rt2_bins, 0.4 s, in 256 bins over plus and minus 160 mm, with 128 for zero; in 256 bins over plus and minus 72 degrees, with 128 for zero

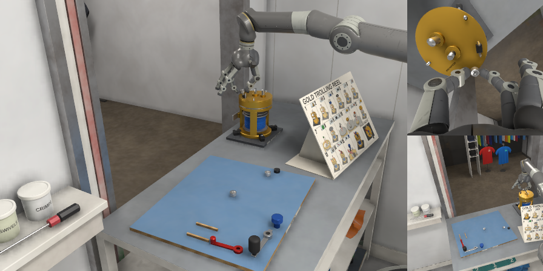R 871 -90 1007, 13 -4 -99, 71 70 7, 18, tips 0 -22 175, 30 100 174, 0 20 179, -30 97 175. Base. Camera 98 1320 1522, 52 -75 -41, -83 -56 -4

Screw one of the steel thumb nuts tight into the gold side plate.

0 128 128 128 123 129 173 212 128 126 128 128 129 128 128 130 128 128 128 128 128 128 128
